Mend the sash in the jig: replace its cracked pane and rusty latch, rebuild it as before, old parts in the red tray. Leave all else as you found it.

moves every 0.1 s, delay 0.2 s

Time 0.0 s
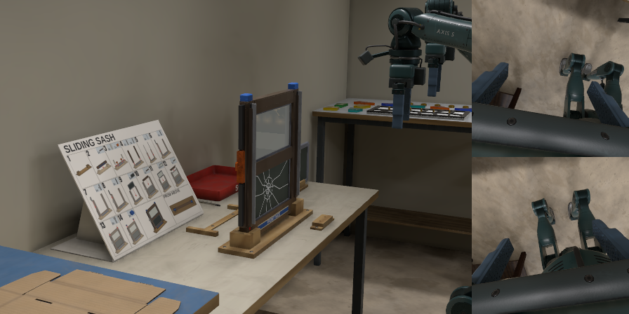C511 R631543675500600499537501593110e660502744 L592552603500600500538500593110e642513549

hold
R500498500 L500498500
R500493500e500493500 L500493500e500493500
R500486500e500486500 L500486500e500486500
R500480500e500480500 L500480500e500480500
R500475500e501478499 L500475500e500477501
R500475500e501477499 L500475500e500476501
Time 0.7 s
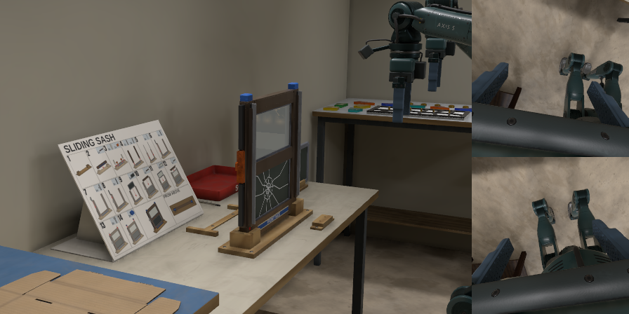C511 R631539675500600499537501593110e660499743 L592548603500600500538500593110e642511550

R500476500e500478500 L500476500e500477501
R500478500e500479500 L500478500e500478500
R500479500e500479500 L500479500e500479500
R500480500e500479500 L500480500e500479500
R500480500e500479500 L500480500e500479500
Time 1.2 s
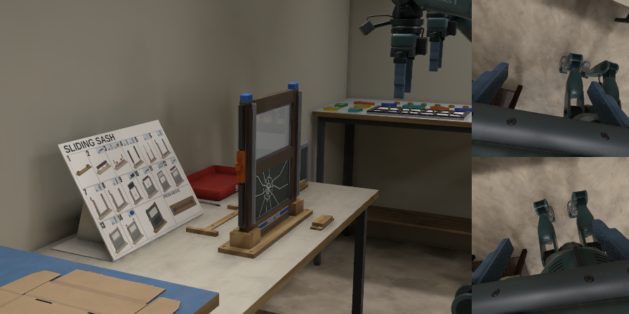C511 R631526675500600499537501593110e660487743 L592535603500600500538500593110e642498550

R500480500e500479500 L500480500e500480500
R500479500e500479500 L500479500e500480500
R500479500e500479500 L500480500e500480500
R500480500e500480500 L500480500e500480500
R500481500e499480500 L500481500e500480500
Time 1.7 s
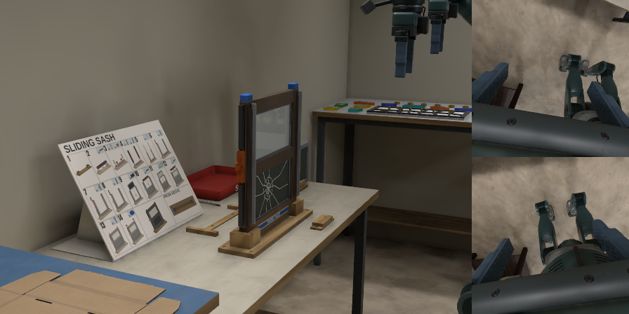C511 R631516675500600499537501593110e660476743 L592525603500600500538500593110e642488550

R500484500e499481501 L500484500e499481499
R500490500e499485502 L500490500e499487498
hold
hold
hold
